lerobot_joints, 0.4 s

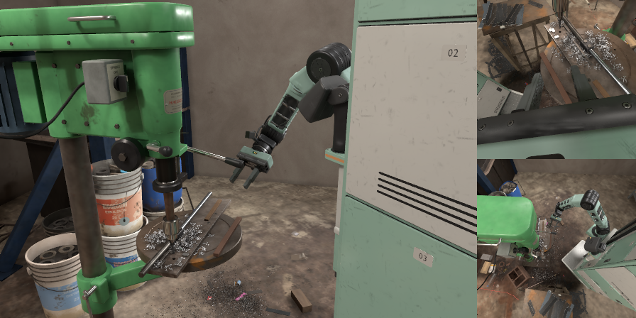R joints -41 33 -24 113 -104 -72 -151, 582 223 170, -29 77 -57, 89 44 14, 45. Torso joints 579. Camera -431 758 627, 84 -44 -31, -47 -88 -2
{"j1.pos": -40.6, "j2.pos": 32.5, "j3.pos": -23.7, "j4.pos": 113.0, "j5.pos": -103.9, "j6.pos": -72.4, "j7.pos": -150.9, "grip.pos": 41, "t1.pos": 579.4}

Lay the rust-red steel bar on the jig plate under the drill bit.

{"j1.pos": -37.1, "j2.pos": 41.7, "j3.pos": -19.9, "j4.pos": 105.9, "j5.pos": -110.0, "j6.pos": -80.8, "j7.pos": -162.2, "grip.pos": 41, "t1.pos": 579.5}
